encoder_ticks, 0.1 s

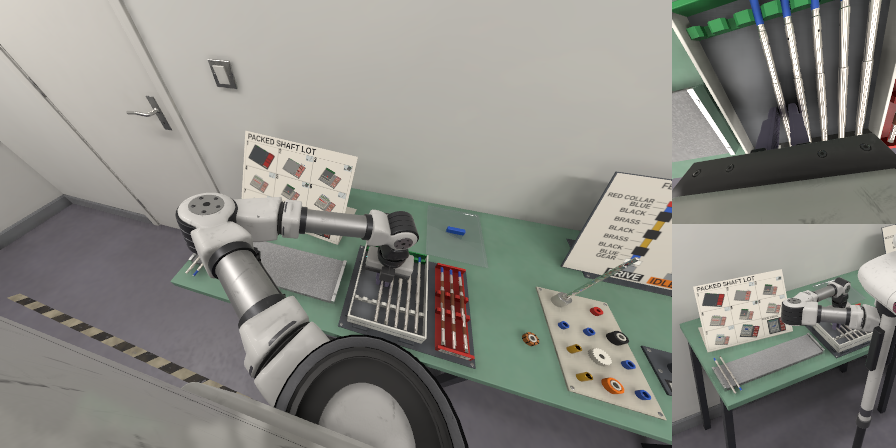R joints -63 93 101 136 96 80 -73, 571 -23 853, 0 0 -100, 0 -100 0, 14. Torso joints 650. Base. Head 16 49. Camera 245 22 1439, 64 18 -75, 28 -96 0
1334,3107,3201,3591,3139,2961,1219,14,650,0,0,2048,2231,2601

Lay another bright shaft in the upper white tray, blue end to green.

1318,3125,3164,3598,3100,2973,1231,17,650,0,0,2048,2230,2601
